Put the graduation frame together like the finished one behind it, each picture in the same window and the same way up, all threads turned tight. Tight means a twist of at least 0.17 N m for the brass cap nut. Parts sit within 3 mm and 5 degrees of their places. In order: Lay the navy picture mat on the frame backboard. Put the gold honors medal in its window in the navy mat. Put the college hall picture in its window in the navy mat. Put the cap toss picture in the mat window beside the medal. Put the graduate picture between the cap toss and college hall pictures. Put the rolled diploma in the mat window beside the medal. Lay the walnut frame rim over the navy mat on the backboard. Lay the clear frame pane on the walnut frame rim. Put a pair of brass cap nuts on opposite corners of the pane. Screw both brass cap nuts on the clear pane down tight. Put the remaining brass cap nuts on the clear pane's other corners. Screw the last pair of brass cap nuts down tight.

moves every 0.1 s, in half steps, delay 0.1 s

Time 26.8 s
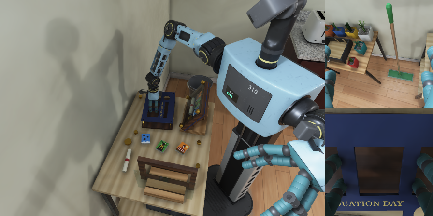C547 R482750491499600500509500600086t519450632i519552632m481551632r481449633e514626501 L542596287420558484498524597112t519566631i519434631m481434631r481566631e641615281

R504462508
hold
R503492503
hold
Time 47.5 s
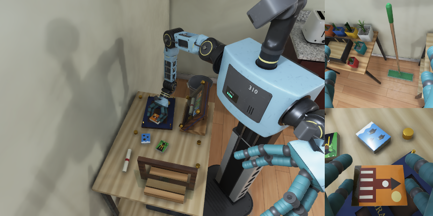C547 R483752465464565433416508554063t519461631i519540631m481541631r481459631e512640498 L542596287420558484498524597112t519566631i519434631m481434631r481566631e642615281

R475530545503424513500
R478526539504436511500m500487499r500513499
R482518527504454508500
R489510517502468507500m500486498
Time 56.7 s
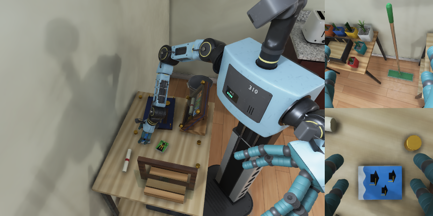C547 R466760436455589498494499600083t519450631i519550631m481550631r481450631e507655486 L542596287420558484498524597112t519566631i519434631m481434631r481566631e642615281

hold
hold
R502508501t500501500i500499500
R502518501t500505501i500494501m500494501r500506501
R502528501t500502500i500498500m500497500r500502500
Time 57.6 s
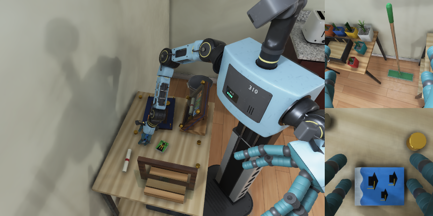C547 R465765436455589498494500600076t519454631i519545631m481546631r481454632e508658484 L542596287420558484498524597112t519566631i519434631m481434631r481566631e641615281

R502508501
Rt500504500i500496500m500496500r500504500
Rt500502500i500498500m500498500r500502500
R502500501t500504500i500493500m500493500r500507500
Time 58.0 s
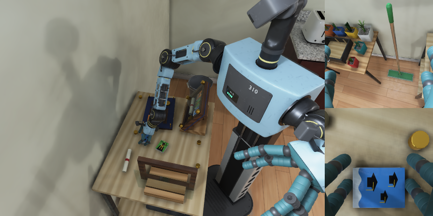C547 R465766436455589497494501600065t519460631i519541631m481542631r481458632e508659484 L542596287420558484498524597112t519566631i519434631m481434631r481566631e641615281

Rt500507499i500488499m500487499r500513499
Rt500509499i500486498m500484498r500515498
Rt500497500i500504500m500498500r500502500
Rr500502500
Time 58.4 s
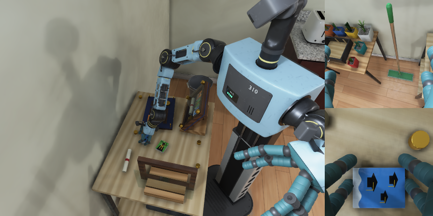C547 R465767436455589497494501600048t519466630i519530631m481541631r481459631e508659484 L542596287420558484498524597112t519566631i519434631m481434631r481566631e641615281

hold
R502496501m500497500r500504499
R502482501
R503466503500496503500m500496500r500505500
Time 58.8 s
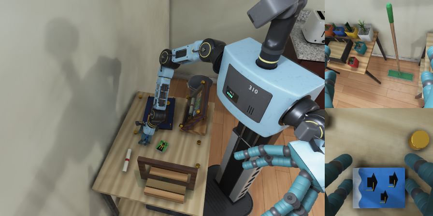C547 R465766436455589497494501600062t519460631i519539631m481542631r481458631e508658484 L542596287420558484498524597112t519566631i519434631m481434631r481566631e641615281

R505456507499484507500r500505500
R505452512497468513500m500495500
R510452522495448522500r500506500
R514452530494434529500
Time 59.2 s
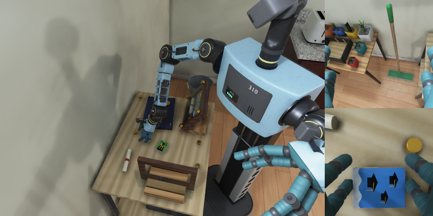C547 R466759437451586490481501598063t519460631i519539631m481541631r481459631e509653489 L542596287420558484498524597112t519566631i519434631m481434631r481566631e641615281

R519450542493424533500m500494500
R523446553494420535500r500507500
R530442573499418533500m500493500
R536438591503418531500
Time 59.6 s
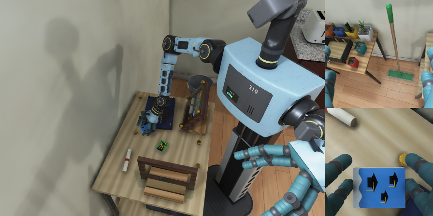C547 R468751444444576466444496583063t519460631i519539631m481541631r481459631e514642498 L542596287420558484498524597112t519566631i519434631m481434631r481566631e641615281

R543440614508420528500r500507500
R548444632512424520500m500492500r500508500
R551458647515432510500
R549474656518440500500m500491499
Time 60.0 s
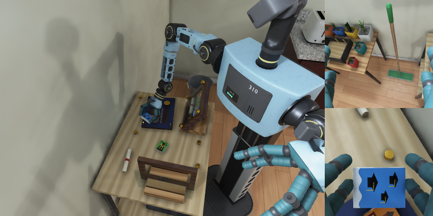C547 R474742463452571449417483553063t519460631i519539631m481541631r481459631e516628503 L542596287420558484498524597112t519566631i519434631m481434631r481566631e641615281

R544500659522450490500
R538524660524456481500r500509500
R529550652525460474500
R522568644524464471500m500491500
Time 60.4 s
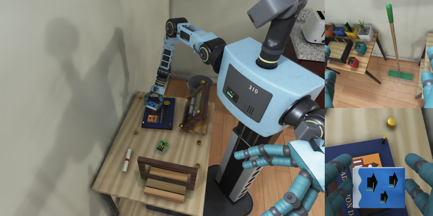C547 R480744487471580447405484528063t519460631i519539631m481541631r481459631e516627503 L542596287420558484498524597112t519566631i519434631m481434631r481566631e641615281

R518576625521470468500r500510500
R513574600519476471500m500490500
R504556566514484478500r500510500
R498536537510488485500r500511500
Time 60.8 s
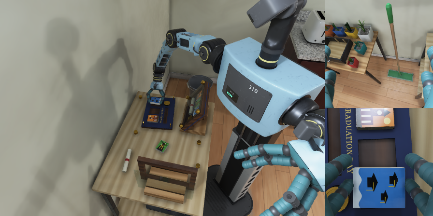C547 R484755504491587452401498514063t519460631i519539631m481541631r481459631e516643499 L542596288420558484498524597112t519566631i519434631m481434631r481566631e641615281

R494518516
Rm500489499r500511499
Rr500511499
Rm500488499
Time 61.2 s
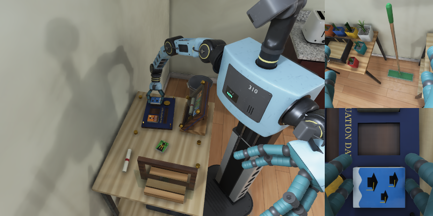C547 R483757506496589454401501511063t519460631i519539631m481541631r481459631e515647497 L542596287420558484498524597112t519566631i519434631m481434631r481566631e641615281

Rr500512499
hold
Rm500488499
R501502498507500495500
R503506497513500490500m500487499r500513498
R503512497516500487500
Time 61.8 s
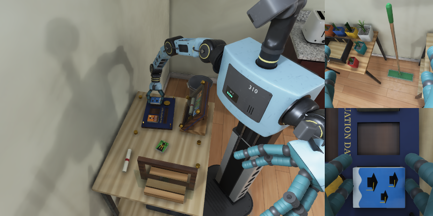C547 R483758507496589455401501511063t519460631i519539631m481541631r481459631e514647496 L542596287420558484498524597112t519566631i519434631m481434631r481566631e641615281

R501518498516500487500
R501518498511500491500m500486499
R501518498r500513499
R500514500r500514499
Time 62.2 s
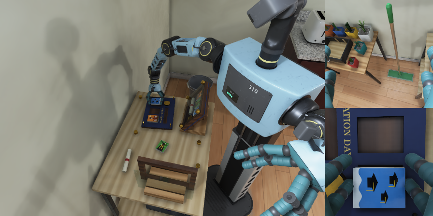C547 R483761506503593462401507511063t519460631i519539631m481541631r481459631e511647493 L542596287420558484498524597112t519566631i519434631m481434631r481566631e641615281

R500512500
R497506497m500485499
R497504495
R498502496497500503500
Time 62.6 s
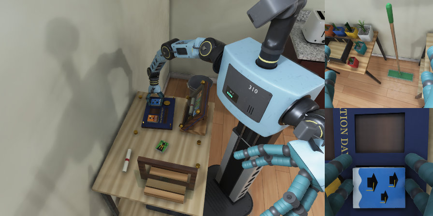C547 R483762506503593463401508511063t519460631i519539631m481540631r481459631e510650492 L542596287420558484498524597112t519566631i519434631m481434631r481566631e641615281

R501504498492500506500r500515499
R503504500489500509500m500485499
R506504502487500512500
Rr500516499
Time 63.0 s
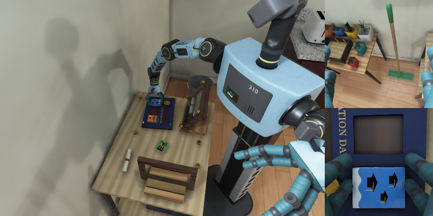C547 R483762506501592461401505511063t519460631i519539631m481540631r481459631e511651492 L542596287420558484498524597112t519566631i519434631m481434631r481566631e641615281

R506502502t500494500i500506500m500491500r500510500
Rt500493501i500508500m500494501r500507501
Rt500494500m500495501r500506501
Rm500496501r500505501
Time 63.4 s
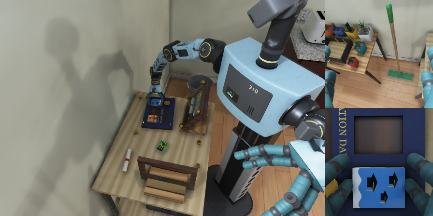C547 R483763506497590457401501511071t519456631i519543631m481541631r481459631e513653492 L542596287420558484498524597112t519566631i519434631m481434631r481566631e641615281

Rm500497501r500505500
Rm500498500r500504500
Rm500499500r500503500
Rm500501500r500501500
hold
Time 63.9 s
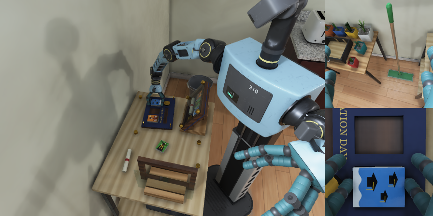C547 R483762506497590457401501511078t519453631i519547631m481541632r481458632e513653492 L542596287420558484498524597112t519566631i519434631m481434631r481566631e641615281

Rm500502500r500500499
Rm500503500r500499499
Rm500505500r500499499
Rm500506500r500498500
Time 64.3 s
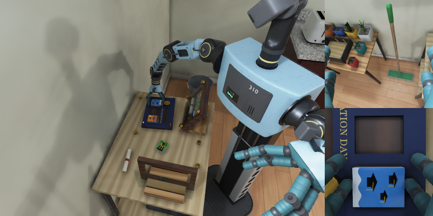C547 R483763506497590457401501511078t519453631i519547631m481542632r481456631e513653492 L542596287420558484498524597112t519566631i519434631m481434631r481566631e641615281

Rr500497500
R500502500m500507499r500497500
Rm500507499
Rm500506499
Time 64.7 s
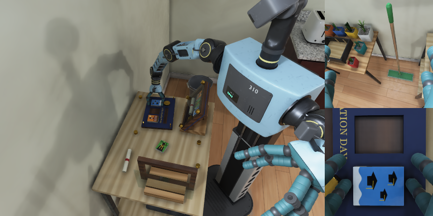C547 R483763506497590457401501511078t519453631i519547631m481546631r481454631e513653492 L542596287420558484498524597112t519566631i519434631m481434631r481566631e641615281

hold
hold
R501480498
R502462494499506502500t500497500i500503500m500505500r500496500
R502450478492522506500m500503500
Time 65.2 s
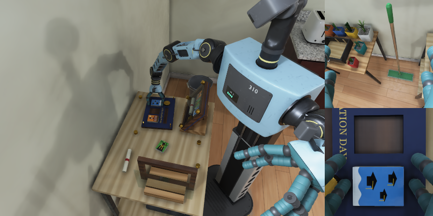C547 R483762506497590457401502511078t519453631i519547631m481549631r481454631e513652492 L542596287420558484498524597112t519566631i519434631m481434631r481566631e641615281

R505448457485540511500m500500501r500497500
R504454433479558516500
R501460415476572519500m500498500
R498466399473580519500
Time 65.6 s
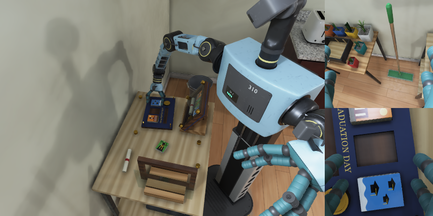C547 R483755501485587454404498527083t519450631i519549631m481551631r481450631e514640499 L542596287420558484498524597112t519566631i519434631m481434631r481566631e641615281

R496470390473584517500
R496474384474584512500
R497480380474586509500
R499486374476586506500
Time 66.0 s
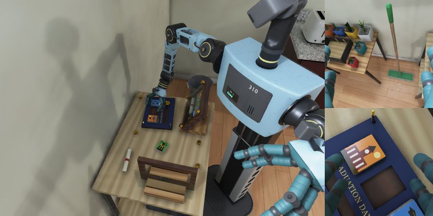C547 R481750483453577456428496569083t519450631i519550631m481550631r481450631e516632502 L542596287420558484498524597112t519566631i519434631m481434631r481566631e641615281

R501492368478588505500
R507498365482588500500
R512506364485588496500e465570458
R522516362491590492500
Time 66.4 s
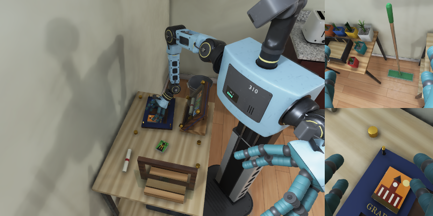C547 R480748462434570473467505594083t519450631i519550631m481550631r481450631e514638499 L542596287420558484498524597112t519566631i519434631m481434631r481566631e641615281

R529524360495588491500
R542534360502588488500
R552540363507586485500
R557544376510578485500
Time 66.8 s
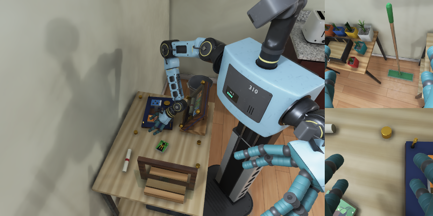C547 R482751443431572499508510599083t519450631i519550631m481550631r481450631e509651490 L542596287420558484498524597112t519566631i519434631m481434631r481566631e642614281

R558542394512566486500
R547532425509548489500
R534522453506530492500
R519512477504516495500
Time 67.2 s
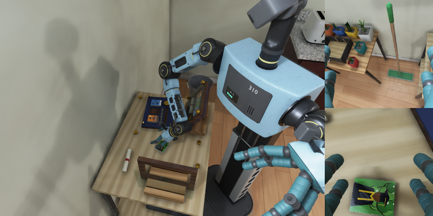C547 R491758425442576529546502589083t519450631i519550631m481550631r481450631e508671468 L542596287420558484498524597112t519566631i519434631m481434631r481566631e642615281

hold
R504502498
hold
hold
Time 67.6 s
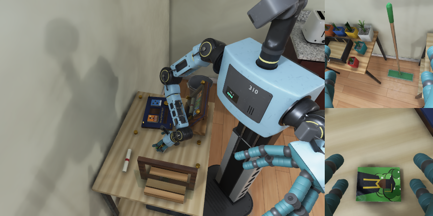C547 R493759423445577533551500586083t519450631i519550631m481550631r481450631e509672465 L542596287420558484498524597112t519566631i519434631m481434631r481566631e642615281

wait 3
R500500503
R497502503
hold
hold
R502500501
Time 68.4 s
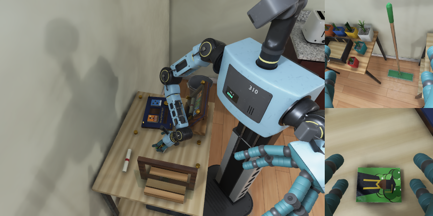C547 R493760424445577533551500586083t519450631i519550631m481550631r481450631e508672465 L542596287420558484498524597112t519566631i519434631m481434631r481566631e642615281

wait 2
R502508501500502500500t500503500i500497500m500496500r500503500
R500518503t500506501i500492501m500490501r500509501
R500526503t500502500i500498500m500496500r500503500
R500530503500502500500m500501500r500499500
R500526503
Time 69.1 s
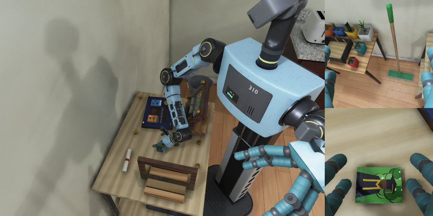C547 R493762424445577533551500586076t519454631i519546632m481544631r481455631e509674464 L542596287420558484498524597112t519566631i519434631m481434631r481566631e642615281

R500520500500502500500t500505500i500497500m500495500r500504500
R500512500t500505500m500495500r500504500
Rt500505500i500496500m500495500r500504500
R500504503t500504500i500496500m500497500r500504500
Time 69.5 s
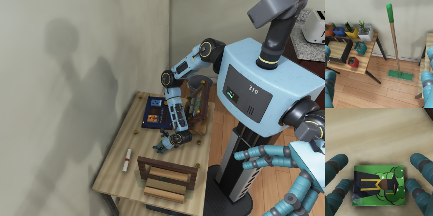C547 R493765424445576534552500585072t519457631i519545632m481543631r481456631e510675463 L542596287420558484498524597112t519566631i519434631m481434631r481566631e642615281

Ri500496500r500504500
Rt500501500i500499500r500502500
R502500501t500504500i500495500m500492500r500507500
Rt500507499i500489499m500486499r500513499
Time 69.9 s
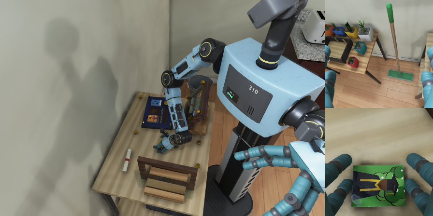C547 R493766424445576534552500585064t519461631i519541632m481541631r481458631e510675462 L542596287420558484498524597112t519566631i519434631m481434631r481566631e642615281

Rt500509499i500486498m500483498r500516498
Rt500497500i500502500m500499500r500503500
Rr500503500
Rr500504500
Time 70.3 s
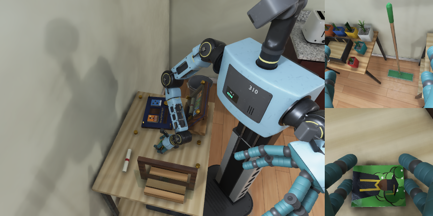C547 R493766424445577534552500585056t519463631i519536631m481541631r481458631e510675462 L542596287420558484498524597112t519566631i519434631m481434631r481566631e642615281

Ri500504500
R500492503m500497500r500505500
R500476503
R501454508500492500500m500496500r500506500
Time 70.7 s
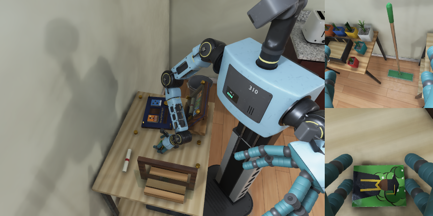C547 R493765424445577534552500585062t519461631i519539631m481541631r481458631e510675463 L542596287420558484498524597112t519566631i519434631m481434631r481566631e642615281

R499432517500478500500
R496418533500458500500m500495500r500506500
R493408555499438502500r500507500
R488406576499424502500
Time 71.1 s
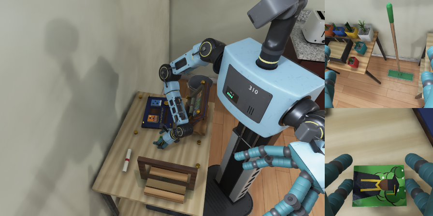C547 R492754427440577524537500593062t519461631i519539631m481542631r481459631e507666473 L542596287420558484498523597112t519566631i519434631m481434631r481566631e641615281

R488412595500416500500m500494500
R485422608502412501500
R485436618500412503500m500493499r500507499
R483450626500410503500r500508499
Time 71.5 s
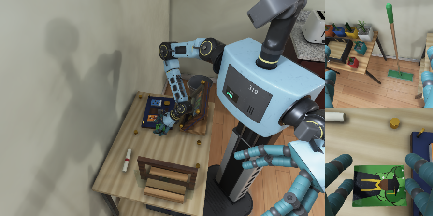C547 R489742439436576499498500600063t519461631i519539631m481542631r481459631e507650489 L542596287420558484498524597112t519566631i519434631m481434631r481566631e641615281

R483464632499410502500m500492499
R483480635502410501500
R486498635503412500500r500508500
R486514635507416498500m500491500
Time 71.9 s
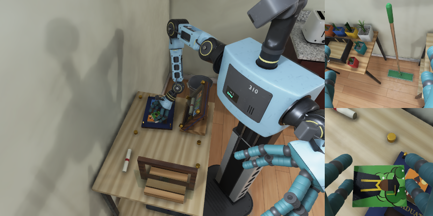C547 R485736459443574464448501585063t519461631i519539631m481541631r481459631e520624505 L543596287420558484498524597112t519566631i519434631m481434631r481566631e642615281

R486534632507416498500
R484548628507414498500r500509500
R486564613505412497500m500490500
R490576599504412495500
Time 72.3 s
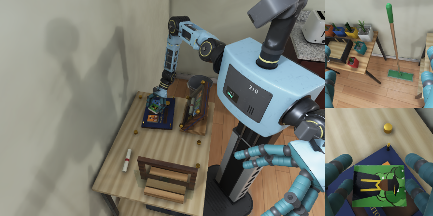C547 R482743478463575445416498554063t519461631i519539631m481541631r481459631e518627504 L542596287420558484498524597112t519566631i519434631m481434631r481566631e641615281

R495580577504422495500r500510500
R496574557504434495500m500490500
R499556536504452498500m500489500
R500536518503470500500r500511499
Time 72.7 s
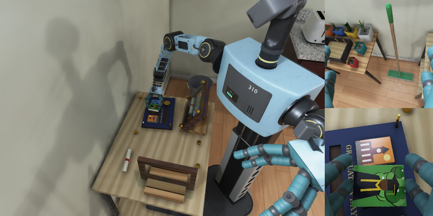C547 R481754489488576436402500519063t519461631i519539631m481541631r481459631e513646496 L542596288420558484498524597112t519566631i519434631m481434631r481566631e642615281

R501518508
hold
R502502501502498501500m500488499r500511499
Rr500512499
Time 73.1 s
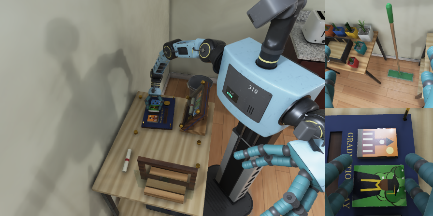C547 R481756490492576436401500512063t519461631i519539631m481541631r481459631e513651494 L542596287420558484498524597112t519566631i519434631m481434631r481566631e642615281

hold
hold
Rm500487499
hold
R503498497r500513499
Rm500486499
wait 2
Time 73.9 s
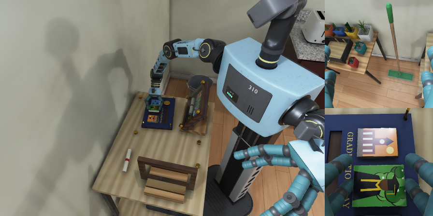C547 R481757490492576436401500512063t519461631i519539631m481541631r481459631e513650494 L542596287420558484498524597112t519566631i519434631m481434631r481566631e642615281

hold
R503502500504500495500r500514499
R504506501508500491500m500485498
R503512500512500489500
R503518500513500488500
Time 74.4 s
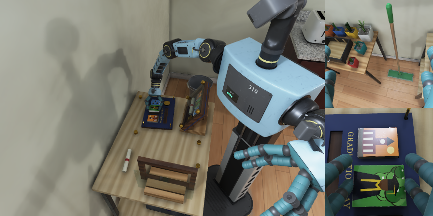C547 R481757490494578438401502512063t519461631i519539631m481540631r481459631e512650494 L542596287420558484498524597112t519566631i519434631m481434631r481566631e642615281

R501518498m500485498
R501518498r500515498e490514484
R501514498
R500510497m500484498
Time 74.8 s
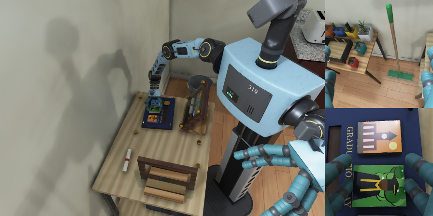C547 R482760490498581441401506512063t519461631i519539631m481540631r481459631e511651492 L542596287420558484498524597112t519566631i519434631m481434631r481566631e642615281

R498506499r500516498
R495504496
R497502497497500503500
R500502500494500508500m500484499
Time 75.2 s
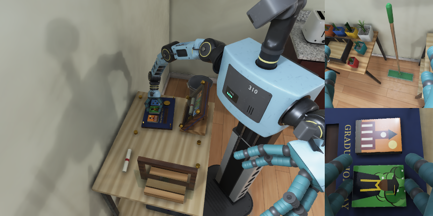C547 R481761489498581442401506512063t519461631i519539631m481540631r481459631e511653491 L542596287420558484498524597112t519566631i519434631m481434631r481566631e642615281

R505502504489500509500r500517499
R507502504487500512500
R507502504
Rt500494500i500506500m500489500r500511500
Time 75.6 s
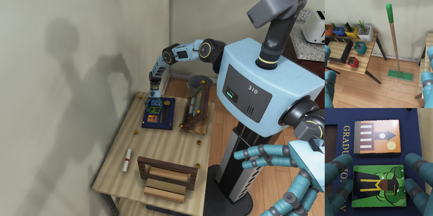C547 R481762489494578437401502512063t519461631i519539631m481540631r481460631e513657490 L542596287420558484498524597112t519566631i519434631m481434631r481566631e642615281

Rt500492500i500508500m500492500r500508500
R503500503m500493500r500507500
Rt500497500m500494500r500506500
Rm500495500r500505500
